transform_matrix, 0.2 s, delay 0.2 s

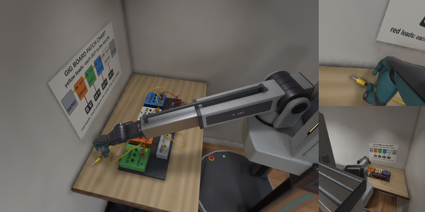R 789 347 47, 12 33 -93, 95 -32 1, 9, tips 17 27 104, 17 68 105, 6 36 87, -9 31 78, -19 32 70. Base. Camera 322 685 902, 25 -64 -72, -94 -35 -1
matrix: 0.297 0.947 0.121 0.789 0.886 -0.321 0.335 0.347 0.356 0.008 -0.935 0.047; gripper: 0.009; thumb: 0.017 0.027 0.104; index: 0.017 0.068 0.105; middle: 0.006 0.036 0.087; ring: -0.009 0.031 0.078; little: -0.019 0.032 0.070
base: 0.000 0.000 0.000

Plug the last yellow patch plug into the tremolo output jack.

matrix: 0.296 0.948 0.121 0.791 0.886 -0.319 0.336 0.354 0.357 0.008 -0.934 0.023; gripper: 0.010; thumb: 0.017 0.027 0.105; ring: -0.009 0.030 0.077; little: -0.018 0.032 0.070
